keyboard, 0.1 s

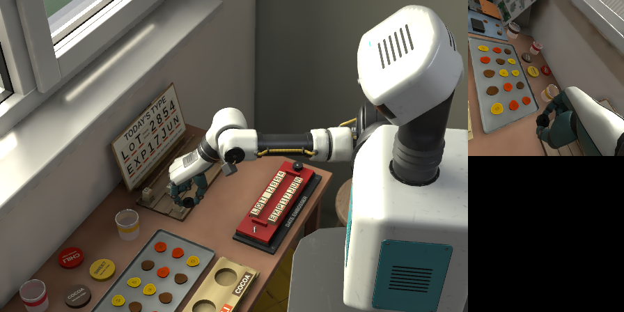R -120 1158 1134, 0 100 1, -98 0 -18, 11, tips 15 29 124, 15 64 125, 7 45 63, -10 42 56, -22 42 51. Base. Camera 1275, -1 67 74, 100 1 0

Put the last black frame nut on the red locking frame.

> d16 w2 q2 x11
